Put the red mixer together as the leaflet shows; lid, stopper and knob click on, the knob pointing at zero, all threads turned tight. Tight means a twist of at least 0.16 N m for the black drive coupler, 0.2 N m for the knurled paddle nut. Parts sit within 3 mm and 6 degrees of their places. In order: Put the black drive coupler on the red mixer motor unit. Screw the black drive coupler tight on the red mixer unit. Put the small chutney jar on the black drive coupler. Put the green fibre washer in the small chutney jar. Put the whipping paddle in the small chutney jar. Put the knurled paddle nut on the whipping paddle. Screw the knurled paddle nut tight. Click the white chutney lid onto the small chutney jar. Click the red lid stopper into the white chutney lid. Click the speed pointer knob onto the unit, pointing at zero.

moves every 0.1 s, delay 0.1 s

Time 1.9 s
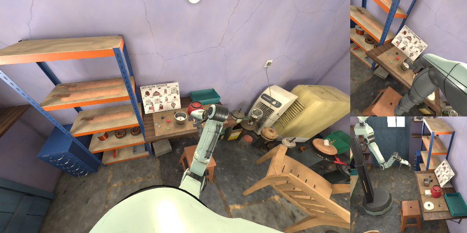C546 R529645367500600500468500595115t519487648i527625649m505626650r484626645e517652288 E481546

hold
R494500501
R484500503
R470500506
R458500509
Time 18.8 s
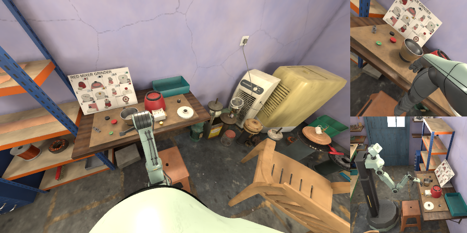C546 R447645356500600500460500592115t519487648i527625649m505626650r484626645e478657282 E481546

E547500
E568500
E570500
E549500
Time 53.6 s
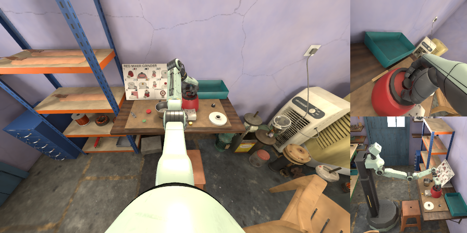C546 R524627432502600500593498536037t519526648i531582650m508583649r486550569e496600337 E500546

R501500500500465500500m500501500
R501501500501462500500t499502500r500500501
R501501500501461501500t499502500
R501501499500460501500t499502500
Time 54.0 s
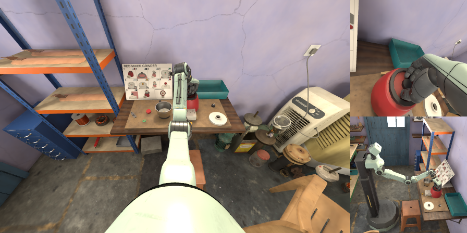C546 R524627433502600501564498577038t519527649i531583650m508583649r486550570e502612331 E500546

R502501500500459501500t499501500
R502501500500460501500
R501501500500460501500t499500500
R501501500500461502500
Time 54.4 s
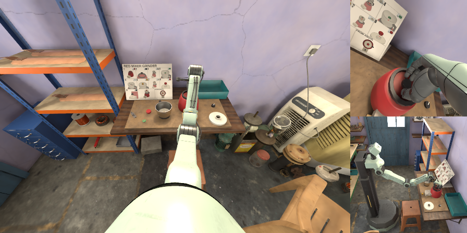C546 R525627433501600501507499600036t519529648i531583650m508583649r486550570e513614329 E500546

R501501501500464502500
R501500501500468501500
R500500500500470501500t501501500i500498500m500500501r500499510
R500500500500475501500t501504500i500495500m500496501
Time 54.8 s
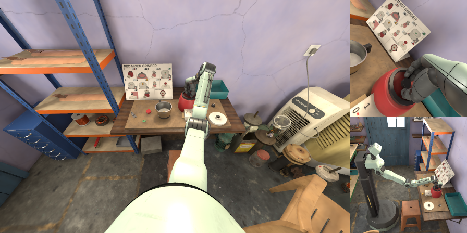C546 R525627433500600501453499588035t518529648i531583650m508583649r486550570e522604332 E500546

R500500500500481501500i500495500
R500500500500489501500t500504500i500494500m500495500r500500502
R500500500500498501500t500504500m500495500
R500500500500509500500t501500500i499499500m500499500
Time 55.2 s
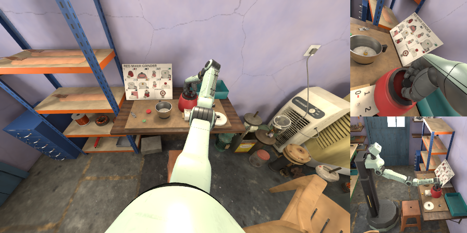C546 R525627433499600501429499570028t519532648i531578650m508578650r487548580e526591335 E500546

R501501500500518500500t501504499i499498499m500499499r500500498
R500501500500525500500t501508498i499496498m500497498r500500496
R500501500500529500500t501509498i499495498m500496498
R499501500500531500500r500500496
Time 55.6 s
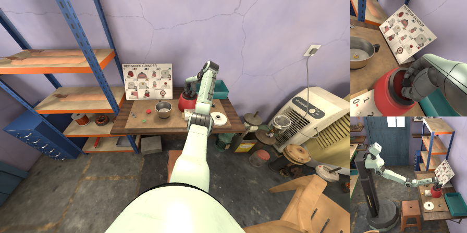C546 R525627433499600501448499585026t519533648i531578650m508577650r487548578e523602332 E500546

R499500500500535500500t502509498i499494499m500495499r500500497
R499500500500539499500r500500497
R499501500500540499500r500501497
R499501501500540499500
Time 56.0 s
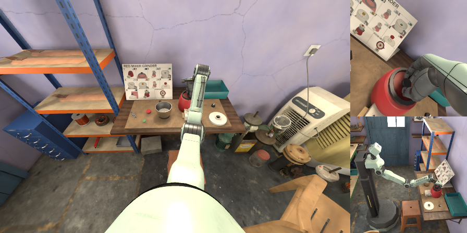C546 R525627432499600501499499600024t519533648i531577650m508576650r487548574e515613329 E500546

R499501501500541499500r500501497
R499501501500541499500
R498501501499541499500t503509498m499497498r500501497
R498501501499540499500
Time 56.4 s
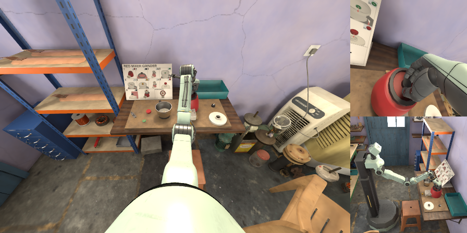C546 R525627432500600501557499582024t518533648i531576650m508576650r487550570e505614330 E500546

R498500501500537498500t503507499i499497499m500497499
R499500501500531498500t501502500i500499500m501499500r500500501
R499500501500523499500t500499500i500501500m501500501
R499501501500512499500r500499501
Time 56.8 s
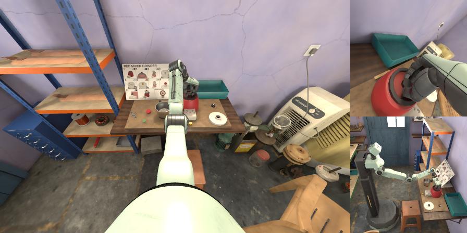C546 R525627432501600501592499540025t518532648i531577650m508576650r487550569e497602336 E500546

Rt501499500i500501500m500501500
Rt501499500i500501500
Rt501497500i500503500m500503499
Rt502494500i500506500m500507499r500499503
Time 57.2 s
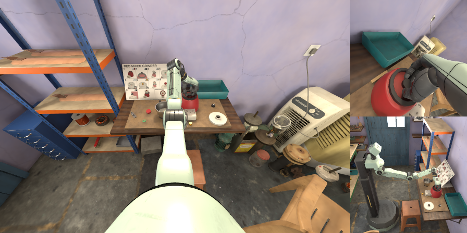C546 R525627433502600501595498530028t517531648i531578650m509578650r487550570e496598338 E500546

Rt503493501m500507500r500499506
R500500500500499500500t503494501m500504500r500499507
R500501500500491500500t503495501r500500506
R500501500500481500500r500500504
